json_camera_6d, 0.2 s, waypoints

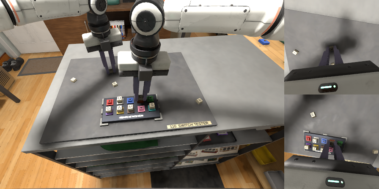R -6 7 447, -7 62 78, 99 -5 12, 17. L -141 -111 576, 0 61 79, 92 -31 24, 17. Base. Head 0 52. Camera 412, 0 -62 -79
{"right": {"position": [-0.006, 0.007, 0.447], "rotation": [-0.110, -0.787, 0.608, 0.992, -0.046, 0.121], "gripper": 0.017}, "left": {"position": [-0.141, -0.111, 0.576], "rotation": [-0.390, -0.728, 0.565, 0.921, -0.307, 0.240], "gripper": 0.017}, "base": [0.000, 0.000, 0.000], "head": [0.000, 0.906]}

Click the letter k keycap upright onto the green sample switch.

{"right": {"position": [-0.006, 0.005, 0.446], "rotation": [-0.110, -0.787, 0.607, 0.992, -0.045, 0.121], "gripper": 0.032}, "left": {"position": [-0.141, -0.111, 0.576], "rotation": [-0.390, -0.728, 0.564, 0.921, -0.307, 0.240], "gripper": 0.000}, "base": [0.000, 0.000, 0.000], "head": [-0.001, 0.906]}
